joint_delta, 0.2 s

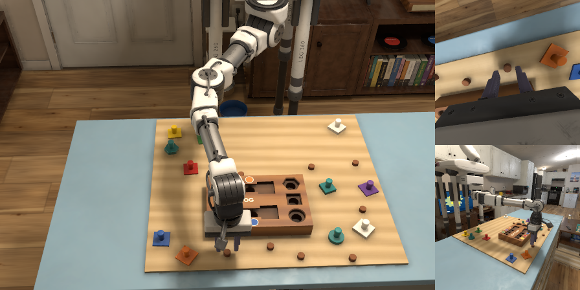R joints 37 91 -93 49 93 -88 12, 908 -148 49, 0 0 -100, 0 -100 0, 34. Torso joints 612. Base. Camera 1589 -194 1093, -71 2 -71, 3 100 0

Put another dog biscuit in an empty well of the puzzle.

R500497499500498503500500 B500500500
